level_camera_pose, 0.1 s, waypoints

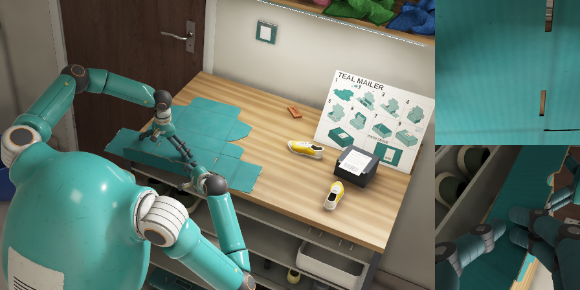R -16 1323 1418, -33 53 78, -31 -84 44, 3, tips 0 -10 145, 12 10 147, -12 9 146. L -115 1383 1606, 4 100 5, -89 1 46, 126, tips 0 102 125, 12 -103 128, -12 -102 129. Base. Camera 2261, 4 64 77, 100 -6 0
R496831605467553578469416544003t500500500i500500500m500500500 L471846651504600505411501546126t500500500i500500500m500500500 B500500500

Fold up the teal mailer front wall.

R498830608466557575460419543006i500500499m500506502 L471847651504600505412501547126t500497502i500502502m500499500
